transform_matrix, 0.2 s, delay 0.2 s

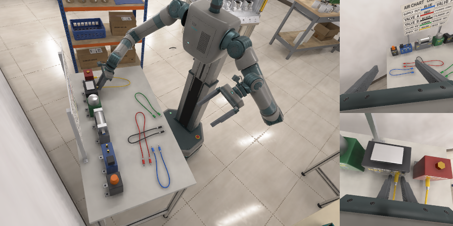R 617 -395 54, 44 -18 -88, -38 -93 0, 30. L 495 384 427, 76 -27 -60, -40 -91 -11, 128. Base. Camera 1140 617 1153, -53 -36 -76, -70 69 16
right matrix: 0.813 -0.376 0.444 0.617 -0.330 -0.927 -0.180 -0.395 0.480 0.000 -0.878 0.054; gripper: 0.030
left matrix: 0.515 -0.404 0.756 0.495 -0.322 -0.909 -0.266 0.384 0.795 -0.106 -0.598 0.427; gripper: 0.128
base: 0.000 0.000 0.000

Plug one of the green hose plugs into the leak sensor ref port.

right matrix: 0.827 -0.335 0.451 0.600 -0.294 -0.942 -0.161 -0.385 0.479 0.000 -0.878 0.083
left matrix: 0.515 -0.404 0.756 0.495 -0.321 -0.909 -0.267 0.384 0.795 -0.105 -0.597 0.427
